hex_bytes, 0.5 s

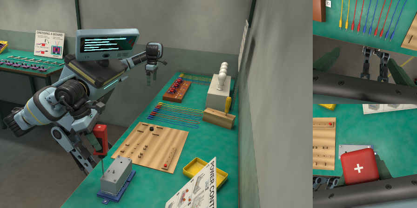R -184 486 676, 42 91 -3, -7 0 -100, 42. L -10 521 1441, 1 100 0, -32 0 -95, 110. Base. Camera 732, 2 43 90, 100 -4 0

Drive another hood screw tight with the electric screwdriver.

7DA80384D800800800D1F800800800800800800000800800800
